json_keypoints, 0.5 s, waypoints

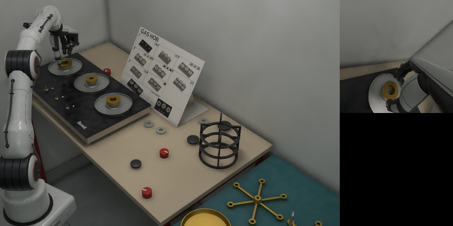R 747 401 127, -2 -1 -100, 94 34 -2, 75, tips 21 18 177, 33 115 178, 9 114 178, -14 57 93, -30 56 84. Base. Camera -591 -940 1187, 69 39 -61, 49 -87 0
{"arm": {"points": [749.2, 401.7, 246.6, 702.4, 384.3, 127.6, 791.4, 417.0, 125.6], "thumb": [21.1, 18.3, 176.8], "index": [33.3, 114.5, 178.3], "middle": [9.3, 114.3, 178.0], "ring": [-13.6, 57.2, 93.4], "little": [-30.0, 55.7, 84.5]}, "base": [0.0, 0.0, 0.000]}

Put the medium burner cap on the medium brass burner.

{"arm": {"points": [749.2, 401.7, 246.5, 694.0, 381.2, 127.7, 799.8, 420.1, 125.3], "thumb": [21.5, -12.8, 175.4], "index": [23.4, 146.0, 177.0], "middle": [8.0, 62.5, 118.4], "ring": [-13.7, 56.7, 92.5], "little": [-29.7, 55.7, 84.5]}, "base": [-0.1, -0.2, 0.000]}
